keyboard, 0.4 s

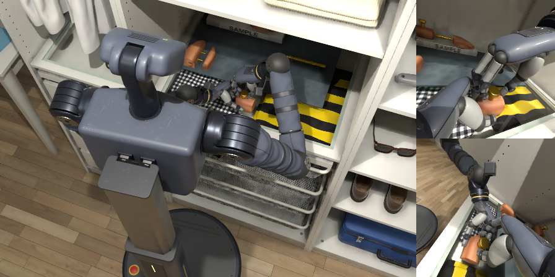R 69 1394 989, 1 100 0, -88 1 47, 29, tips 15 25 124, 24 69 126, 7 69 125, -10 41 63, -22 40 57. L 70 1446 989, 77 56 -30, -37 1 -93, 46, tips 16 -16 124, 24 -77 125, 7 -78 126, -10 -43 56, -22 -42 51. Base. Camera 2424, -3 86 50, 100 4 0

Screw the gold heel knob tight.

R> q40 x9 thumb 0 2 0 index 0 -6 0 middle -1 -4 0 ring 0 -1 2 little 0 0 2 L> x15
